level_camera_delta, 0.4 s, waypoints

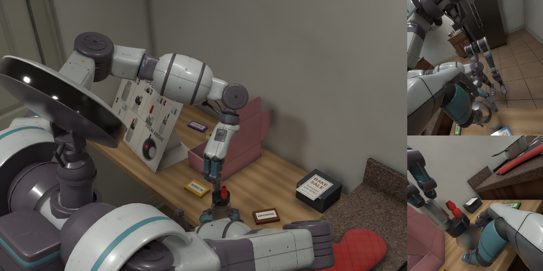R 19 1231 1182, 10 38 92, 99 0 -11, 59, tips 22 16 153, 29 96 155, 6 96 154. L 4 1064 1204, -1 100 2, 35 -2 94, 35, tips 21 -31 153, 34 -86 154, 9 -85 154. Base. Camera 1299, -2 60 80, 100 3 0

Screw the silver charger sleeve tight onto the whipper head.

R499499499500500500485t505535493i499478496m500489498 L498500500500403498502t500501500i500500500m500499500 B500500500
